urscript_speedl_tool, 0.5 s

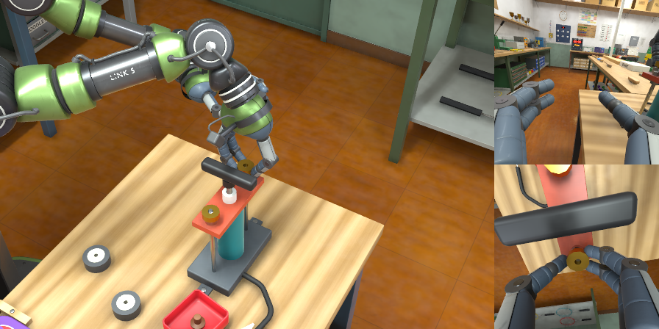R 0 806 791, 0 100 0, -81 0 58, 20, tips 0 -19 145, 12 18 146, -12 18 145. L 9 853 1013, 85 0 -52, -52 -1 -85, 60, tips 0 39 146, 12 -38 146, -12 -38 147. Base. Camera 1003, 0 71 70, 100 0 0

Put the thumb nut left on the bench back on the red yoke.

speedl(in_tool([0.000, 0.000, 0.008, 0.00, 0.00, 0.00]), a=5) # right
rq_move(244) # right
set_thumb([0.000, -0.008, 0.003]) # right
set_index([0.000, 0.006, 0.003]) # right
set_middle([0.000, 0.006, 0.002]) # right
speedl(in_tool([0.000, 0.000, 0.000, 0.00, 0.00, 0.00]), a=5) # left
rq_move(133) # left
set_thumb([0.000, 0.000, 0.000]) # left
set_index([0.000, 0.000, 0.000]) # left
set_middle([0.000, 0.000, 0.000]) # left
set_base([0.000, 0.000, 0.000])
